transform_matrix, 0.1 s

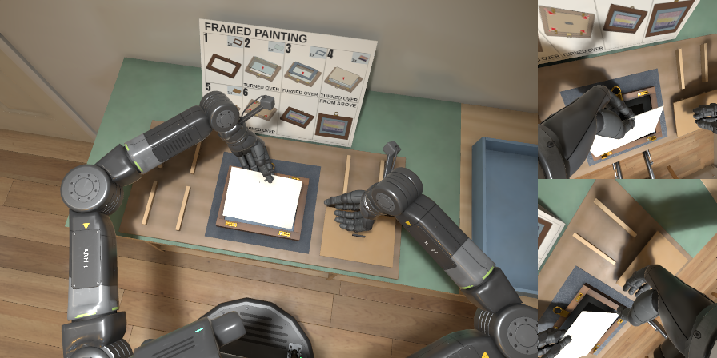R 477 -173 105, 0 79 -61, 0 -61 -79, 32, tips 15 23 124, 21 70 125, 4 70 125, -13 71 122, -27 73 109. L 525 -5 95, -68 -54 -50, -59 -1 81, 0, tips 16 -39 124, 22 -50 126, 3 -49 123, -12 -47 121, -27 -49 110. Base. Camera 199 -82 1012, 33 8 -94, 18 -98 -2
right matrix: 1.000 0.000 -0.001 0.477 0.001 -0.614 0.789 -0.173 -0.001 -0.789 -0.614 0.105; gripper: 0.032; thumb: 0.015 0.023 0.124; index: 0.021 0.070 0.125; middle: 0.004 0.070 0.125; ring: -0.013 0.071 0.122; little: -0.027 0.073 0.109
left matrix: 0.441 -0.586 -0.680 0.525 -0.842 -0.009 -0.539 -0.005 0.310 0.810 -0.498 0.095; gripper: 0.000; thumb: 0.016 -0.039 0.124; index: 0.022 -0.050 0.126; middle: 0.003 -0.049 0.123; ring: -0.012 -0.047 0.121; little: -0.027 -0.049 0.110
base: 0.000 0.000 0.000

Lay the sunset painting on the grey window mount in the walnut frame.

left matrix: 0.441 -0.586 -0.680 0.525 -0.843 -0.009 -0.539 -0.007 0.309 0.810 -0.498 0.096; thumb: 0.019 -0.067 0.111; index: 0.019 -0.031 0.117; middle: 0.004 -0.042 0.119; ring: -0.012 -0.045 0.119; little: -0.027 -0.050 0.110
